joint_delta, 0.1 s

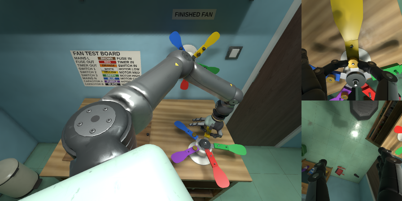R joints -38 143 48 102 -76 37 54, 522 -271 453, 0 0 -100, 0 100 0, 126, tips 0 -75 145, 23 74 147, 0 74 147, -23 74 147. L joints 92 36 -124 76 -62 7 -115, 590 330 114, -1 6 -100, 40 -91 -6, 20, tips 0 22 129, 23 -104 128, 0 -15 130, -23 -103 128. Torso joints 873. Base. Head 64 42. Camera 93 75 786, 32 66 -67, 90 -44 0

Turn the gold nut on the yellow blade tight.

R501500500501500500501500 L514516503522489497506506t500505500i500500500m500494500r500500500 B500500500
